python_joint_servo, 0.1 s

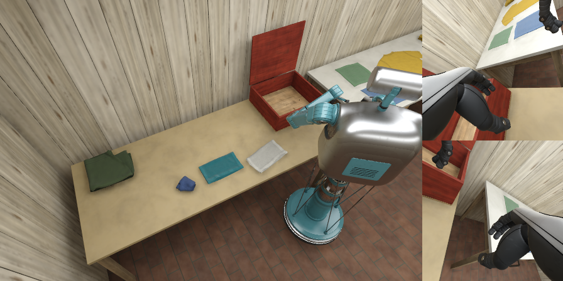R joints 28 16 -35 125 10 -102 34, 430 -108 1032, 0 0 -100, 99 14 0, 43, tips 15 18 124, 21 76 125, 4 76 125. L joints 33 22 -40 125 14 -101 41, 433 110 1040, 2 0 -100, -99 13 -1, 64, tips 15 -7 124, 21 -86 125, 4 -86 125. Torso joints 419. Base. Camera -998 552 2299, 59 17 -78, 23 -97 -4
right.servo_j([0.485, 0.286, -0.609, 2.176, 0.176, -1.783, 0.590])
right.gripper.move(0.043)
right.move_thumb(0.015, 0.018, 0.124)
right.move_index(0.021, 0.076, 0.125)
right.move_middle(0.004, 0.076, 0.125)
left.servo_j([0.570, 0.376, -0.697, 2.187, 0.250, -1.771, 0.713])
left.gripper.move(0.064)
left.move_thumb(0.015, -0.007, 0.124)
left.move_index(0.021, -0.086, 0.125)
left.move_middle(0.004, -0.086, 0.125)
torso.move(0.419)
base.move(0.000, 0.000, 0.000)

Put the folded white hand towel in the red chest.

right.servo_j([0.485, 0.285, -0.610, 2.178, 0.176, -1.786, 0.591])
right.gripper.move(0.044)
left.servo_j([0.566, 0.363, -0.706, 2.169, 0.251, -1.760, 0.711])
left.gripper.move(0.065)
left.move_thumb(0.015, -0.007, 0.125)
left.move_index(0.021, -0.087, 0.125)
